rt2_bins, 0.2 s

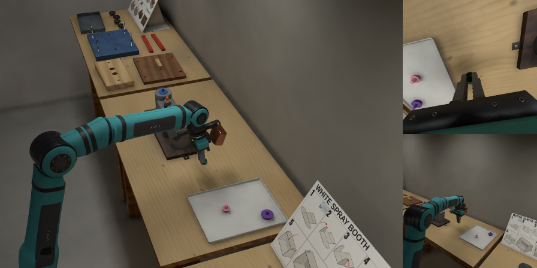R 786 122 929, 12 -2 -99, 9 100 -1, 11. Camera 108 -1276 2167, 35 73 -58, 90 -44 0

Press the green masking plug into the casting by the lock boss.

0 112 160 127 125 100 128 254
